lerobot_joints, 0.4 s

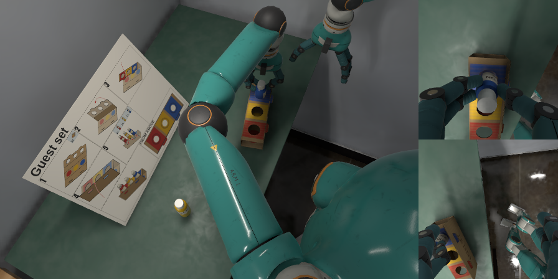R joints 135 75 -119 119 -71 64 32, 425 -222 155, 0 0 -100, -89 -45 -1, 126, tips 0 -75 145, 12 73 147, -12 74 147. L joints 105 16 -73 64 -93 89 -67, 506 -95 90, -1 0 -100, -73 -68 0, 21, tips 0 19 144, 12 -15 145, -12 -22 147. Torso joints 444. Base. Camera 138 277 828, 39 -18 -90, -57 -82 -8
{"right_j1.pos": 135.0, "right_j2.pos": 74.8, "right_j3.pos": -119.3, "right_j4.pos": 118.9, "right_j5.pos": -70.8, "right_j6.pos": 64.2, "right_j7.pos": 32.2, "right_grip.pos": 100, "right_thumb_x.pos": 0.0, "right_thumb_y.pos": -74.8, "right_thumb_z.pos": 145.1, "right_index_x.pos": 11.5, "right_index_y.pos": 73.3, "right_index_z.pos": 146.9, "right_middle_x.pos": -11.5, "right_middle_y.pos": 73.7, "right_middle_z.pos": 146.7, "left_j1.pos": 104.7, "left_j2.pos": 15.8, "left_j3.pos": -73.4, "left_j4.pos": 64.4, "left_j5.pos": -93.3, "left_j6.pos": 88.8, "left_j7.pos": -66.9, "left_grip.pos": 16, "left_thumb_x.pos": 0.0, "left_thumb_y.pos": 19.3, "left_thumb_z.pos": 144.5, "left_index_x.pos": 11.5, "left_index_y.pos": -15.1, "left_index_z.pos": 145.2, "left_middle_x.pos": -11.5, "left_middle_y.pos": -21.9, "left_middle_z.pos": 146.6, "t1.pos": 443.7, "forward.pos": 0.0, "left.pos": 0.0, "turn_left.pos": 0.0}

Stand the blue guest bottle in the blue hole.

{"right_j1.pos": 135.0, "right_j2.pos": 74.8, "right_j3.pos": -119.2, "right_j4.pos": 118.8, "right_j5.pos": -70.8, "right_j6.pos": 64.2, "right_j7.pos": 32.1, "right_grip.pos": 100, "right_thumb_x.pos": 0.0, "right_thumb_y.pos": -74.4, "right_thumb_z.pos": 145.3, "right_index_x.pos": 11.5, "right_index_y.pos": 73.6, "right_index_z.pos": 146.8, "right_middle_x.pos": -11.5, "right_middle_y.pos": 73.6, "right_middle_z.pos": 146.8, "left_j1.pos": 103.6, "left_j2.pos": 15.4, "left_j3.pos": -74.0, "left_j4.pos": 64.0, "left_j5.pos": -94.0, "left_j6.pos": 87.7, "left_j7.pos": -67.1, "left_grip.pos": 4, "left_thumb_x.pos": 0.0, "left_thumb_y.pos": 7.0, "left_thumb_z.pos": 139.8, "left_index_x.pos": 11.5, "left_index_y.pos": -12.9, "left_index_z.pos": 144.7, "left_middle_x.pos": -11.5, "left_middle_y.pos": -6.0, "left_middle_z.pos": 140.7, "t1.pos": 443.5, "forward.pos": 0.0, "left.pos": -0.2, "turn_left.pos": 0.0}
